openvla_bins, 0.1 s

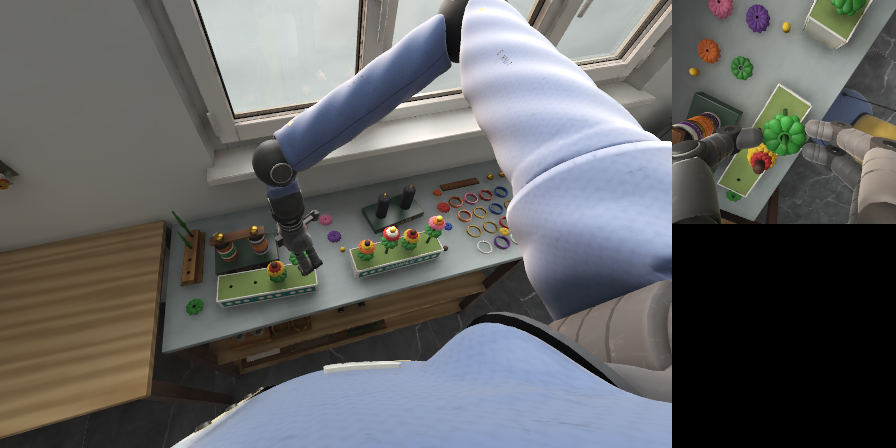R -111 99 826, -1 57 82, 64 64 -43, 47, tips 0 -36 159, 15 34 160, -15 33 160. Base. Head -15 55. Camera 1651, 0 -57 -82

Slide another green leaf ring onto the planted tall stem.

128 128 128 128 128 128 72 128 128 128 128 128 128 128 128 128 128 128 128 128 128
